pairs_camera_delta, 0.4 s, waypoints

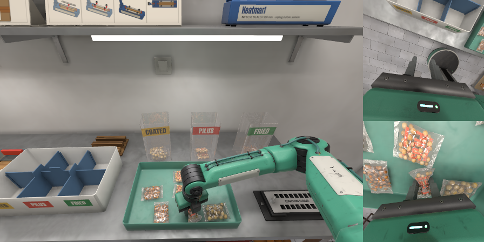R 36 353 580, 0 82 57, 93 -20 30, 30. L -506 194 271, -2 73 68, 99 -10 14, 36. Base. Head -9 34. Camera 1439, 0 -82 -57

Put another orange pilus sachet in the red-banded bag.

R: position x=+0 y=-1 z=+0 rotation rx=-0.1 ry=+0.0 rz=-0.1 grip=-15 | L: position x=+0 y=+0 z=+0 rotation rx=+0.0 ry=+0.0 rz=+0.1 | base forward=+0 left=+0 turn_left=+0.0
